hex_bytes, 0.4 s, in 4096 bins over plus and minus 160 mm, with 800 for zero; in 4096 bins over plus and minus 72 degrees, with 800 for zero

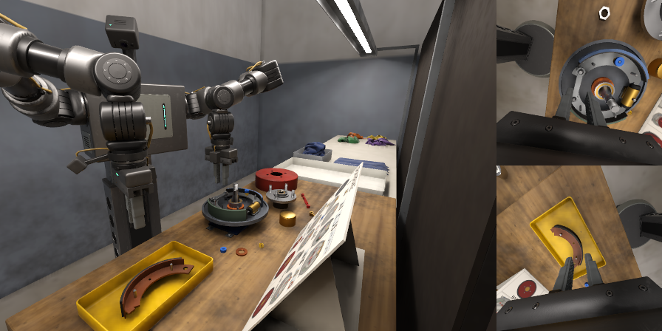R -235 253 452, 0 100 0, -67 0 74, 22. L -92 286 802, 0 100 0, 86 0 -51, 24. Base. Camera 425, 0 27 96, 100 -2 0

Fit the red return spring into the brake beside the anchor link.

800800800800800800CCBB7BA797AF84A7FF743D44800800800
